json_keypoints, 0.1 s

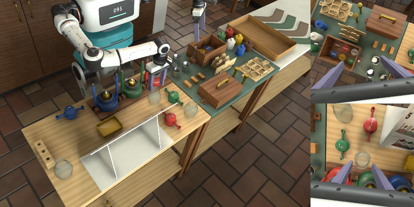R 458 26 123, 0 0 -100, 0 -100 0, 66. L 345 443 229, 22 13 -97, 50 -87 0, 128. Base. Camera 1107 -633 1059, -45 47 -76, 63 77 10
{"right": {"points": [457.7, 25.2, 243.1, 457.6, 68.9, 123.2, 457.7, -17.6, 122.9]}, "left": {"points": [317.9, 427.1, 345.0, 381.6, 378.6, 228.9, 308.0, 507.0, 229.2]}, "base": [0.0, 0.0, 0.000]}

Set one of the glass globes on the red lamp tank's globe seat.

{"right": {"points": [458.6, 25.3, 227.2, 458.5, 69.1, 107.4, 458.7, -17.3, 107.0]}, "left": {"points": [318.0, 427.1, 345.0, 381.6, 378.5, 228.9, 308.1, 507.0, 229.2]}, "base": [-0.2, 0.0, 0.000]}
